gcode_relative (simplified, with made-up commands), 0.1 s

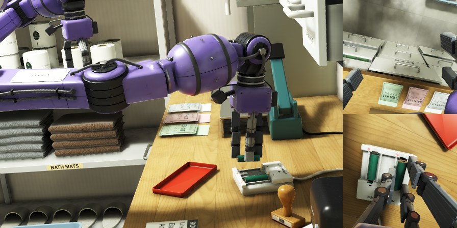R 719 -401 76, -10 2 -99, 25 97 0, 15. L 453 162 223, 0 0 -100, 0 100 0, 128. Camera 170 -1532 554, 30 91 -28, 94 -34 -10

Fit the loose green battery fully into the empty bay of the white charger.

T1 G91 G1 X1.1 Y0.1 Z-4.8 A0.0 B0.0 C0.0 S9.7
